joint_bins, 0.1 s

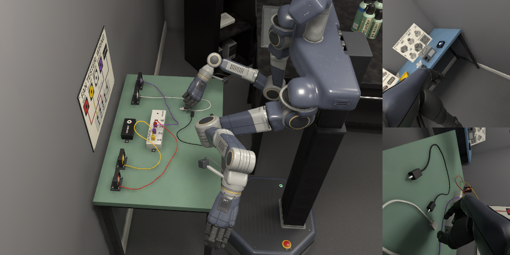R joints 56 4 -43 101 47 -79 -112, 471 -173 46, 61 -1 -80, 3 100 0, 17, tips 15 25 124, 15 70 126, 6 43 74, -10 40 66, -21 39 59. L joints 5 68 64 110 -55 -90 -31, 326 557 256, 0 -1 -100, -37 -93 1, 96, tips 15 12 123, 21 -106 124, 4 -106 125, -13 -107 122, -28 -104 102. Torso joints 656. Base. Camera 367 1136 1358, 4 -66 -75, -100 -7 0

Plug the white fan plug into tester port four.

129 122 130 124 128 135 116 43 128 128 128 128 128 128 128 128 128 128 128 128 128 128 128 128 128 128 128 128 128 128 255 128 128 128 128 128 128 128 128 128 128 128 128 128 128 128 128 128 128 128
